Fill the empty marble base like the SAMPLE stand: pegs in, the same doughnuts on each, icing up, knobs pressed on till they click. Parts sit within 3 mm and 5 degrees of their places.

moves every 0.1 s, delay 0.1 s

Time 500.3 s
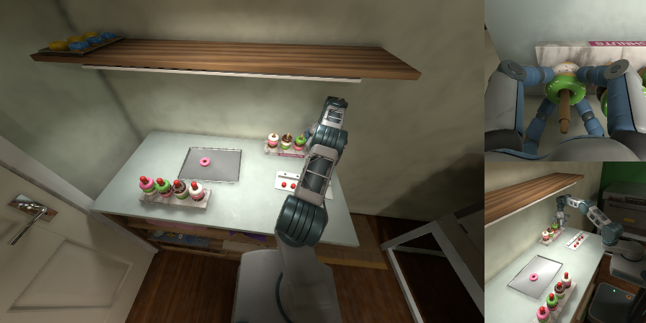C549 R603658426503599513439491579049t500466657i534500657m500534657r465500657e570589352

Rt500501500i498500500m501498500r502500500
R500500500t500499500i501500500m500501500r499500500
Rt500497500i503500500m500503500r497500500
R500498500t500495500i505500500m500505500r495500500
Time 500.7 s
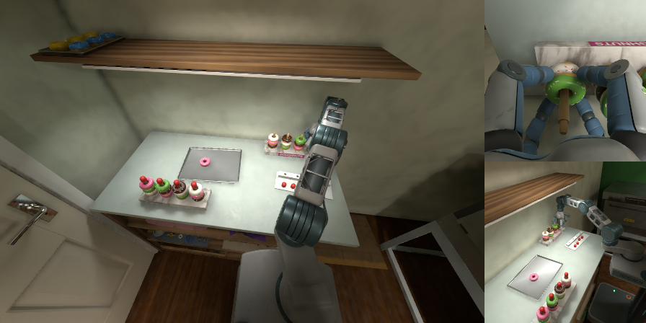C549 R603658426503599513439491579052t500465657i535500657m500536657r464500657e570589352

R500485500501500499500t500485500i516500500m500515500r485500500
R500471500i514500500r487500500
R499461499502500499500t500491500i510500500r491500500
R499460497502500498500
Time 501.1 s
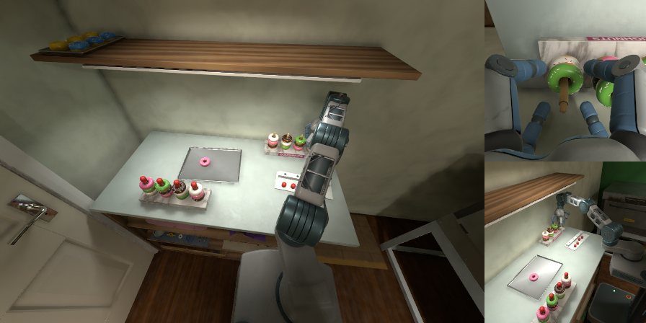C549 R602650426504599515439491579079t500451657i549500657m500549657r451500657e570587351

R495467486e488482488
R488477474
R479485464499499500500
R471491459t500499500
